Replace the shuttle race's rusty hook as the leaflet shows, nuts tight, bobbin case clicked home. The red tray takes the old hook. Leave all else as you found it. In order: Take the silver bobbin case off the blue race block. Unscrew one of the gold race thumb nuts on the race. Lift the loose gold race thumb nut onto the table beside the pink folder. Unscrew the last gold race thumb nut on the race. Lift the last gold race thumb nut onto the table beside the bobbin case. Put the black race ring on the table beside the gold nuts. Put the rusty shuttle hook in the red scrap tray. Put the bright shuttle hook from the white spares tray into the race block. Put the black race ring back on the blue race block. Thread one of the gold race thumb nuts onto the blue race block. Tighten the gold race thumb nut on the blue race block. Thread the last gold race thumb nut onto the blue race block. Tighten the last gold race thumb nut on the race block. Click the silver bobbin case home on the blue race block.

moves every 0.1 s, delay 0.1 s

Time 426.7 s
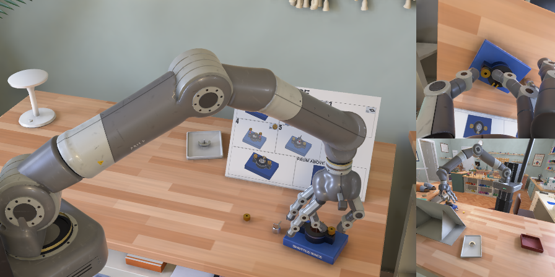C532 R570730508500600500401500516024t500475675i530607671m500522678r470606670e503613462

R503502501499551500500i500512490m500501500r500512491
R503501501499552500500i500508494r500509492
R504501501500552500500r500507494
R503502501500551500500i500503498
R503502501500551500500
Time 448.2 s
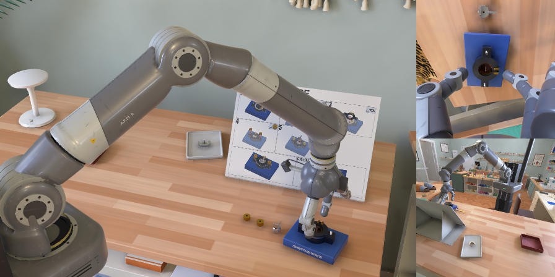C532 R562731513500600500555500583067t500454676i530619662m500544678r470622659e494607481

R503514501i500504496
Ri500503497
hold
Rt500504500m500497500r500503498
R502502500t500511500m500489500
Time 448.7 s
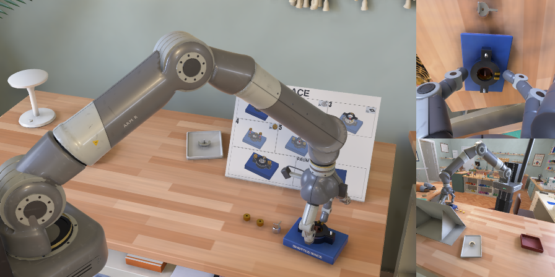C532 R562735513500600500555500583067t500454676i530624657m500544678r470622659e495610482

Rt500503499i500499501m500495499r500501499
Rt500502500i500501500m500498500r500501499
R503502501t500503499i500500501m500496499
Rt500509499i500496504m500487498r500495504
Rt500514497i500493506m500481495r500493506
Rt500514497i500493506m500480495r500492506
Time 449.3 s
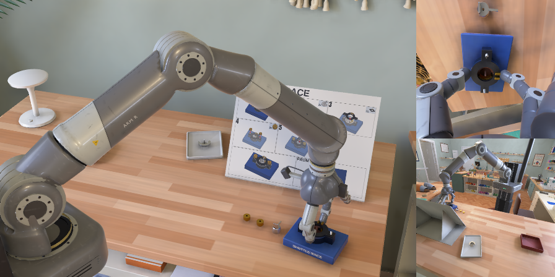C532 R562735513501600500555500583054t500460676i530623658m500537678r470623658e495610482

Rt500514497i500492506r500492506
Ri500492506r500492506
Ri500492506r500492505
Ri500492505r500492505
Ri500493505r500492505
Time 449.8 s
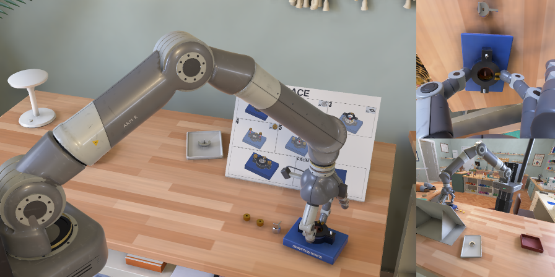C532 R562735513501600500555500583052t500461676i530612667m500537678r470611668e495610482

R503501501i500495503r500492505
R503496501i500496502r500492505
R503490501i500499500r500493503
R502486500i500498501r500496502
R501486501i500496502r500497501
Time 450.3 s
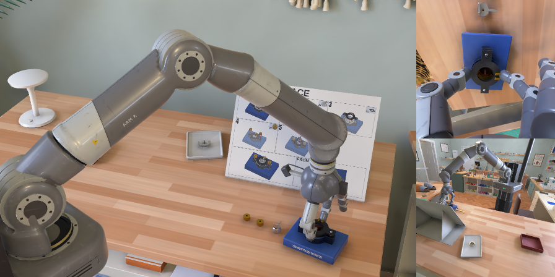C532 R562733513501600500555500583052t500461676i530603673m500537678r470598675e494609481

R495488505
R487489510
R474492517i500497501r500499500
R463497523
R457500527i500497501
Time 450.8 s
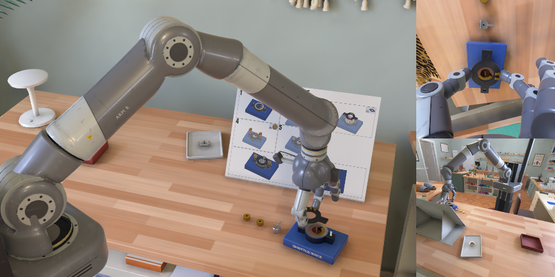C532 R555725517501600500555499583052t500461676i530599675m500537678r470595676e488601482

R455502527i500497501
R455504527
R457508526
R466521521
R478534514
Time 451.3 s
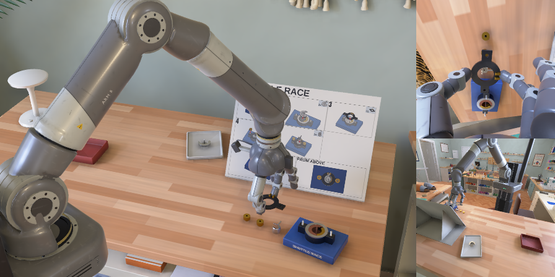C532 R530726532501600500555499583052t500461676i530595676m500537678r470595676e475592489

R490535507
R499526502e481508530
R501514500
hold
R502502500
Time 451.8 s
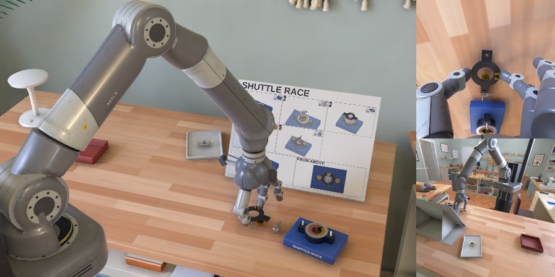C532 R523740536500600500555500583052t500461676i530595676m500537678r470595676e476598495

hold
hold
hold
R502505500
R502509500
R502511500
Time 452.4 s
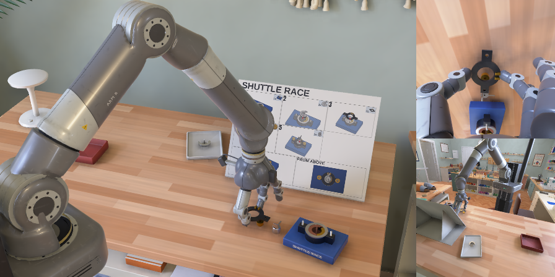C532 R523741536501600500555500583052t500461676i530595676m500537678r470595676e477598495

R502510500t500510498m500485497
R501506499t500503499m500495499
R502503499t500499500m500501500
Rt500498500m500502500
Rt500497500m500503500
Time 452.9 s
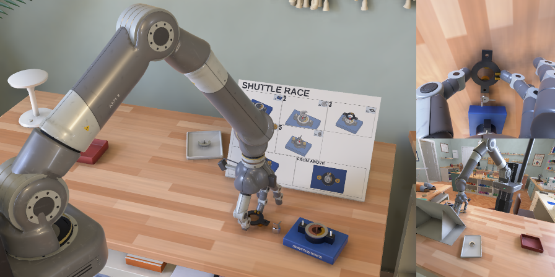C532 R523744536501600500555500583055t500460676i530595676m500538678r470595676e478600495

Rt500496500m500504500
Rt500493500i500514493m500505500r500514493
Rt500495500i500520489r500517491
Rt500497500i500522486r500517490
Ri500515489r500516489
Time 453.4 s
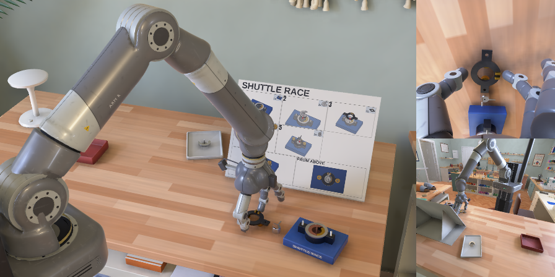C532 R523744536501600500555500583067t500454676i530610668m500544678r470608669e478600495

Ri500510492r500513490
Ri500506495r500509493
Ri500504497r500505496
hold
Ri500501499
R502500500
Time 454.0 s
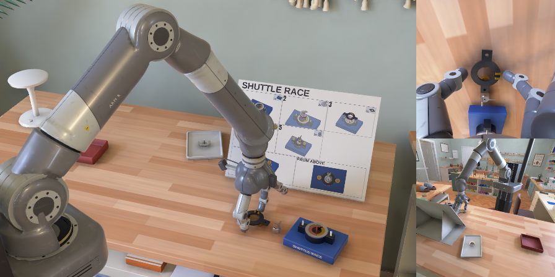C532 R523744536501600500555500583067t500454676i530625657m500544678r470625657e478600495

R502490500
R501480499i500503497
R501477499
R502480500
R502490500500499501500
